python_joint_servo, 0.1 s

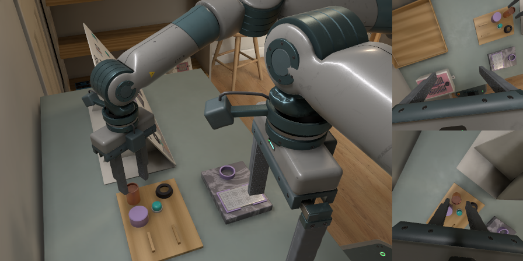R joints 96 14 -117 47 -67 76 -98, 798 -178 76, -1 0 -100, -80 -60 1, 48. L joints 101 29 -85 98 -79 99 -110, 602 117 261, 0 0 -100, 0 -100 0, 128. Torso joints 669. Camera 760 378 658, -15 -76 -63, -98 19 0
right.servo_j([1.670, 0.238, -2.046, 0.816, -1.173, 1.321, -1.713])
right.gripper.move(0.048)
left.servo_j([1.769, 0.504, -1.484, 1.709, -1.378, 1.723, -1.916])
left.gripper.move(0.128)
torso.move(0.669)

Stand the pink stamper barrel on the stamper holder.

right.servo_j([1.660, 0.228, -2.048, 0.787, -1.177, 1.313, -1.695])
left.servo_j([1.769, 0.504, -1.484, 1.710, -1.377, 1.723, -1.915])
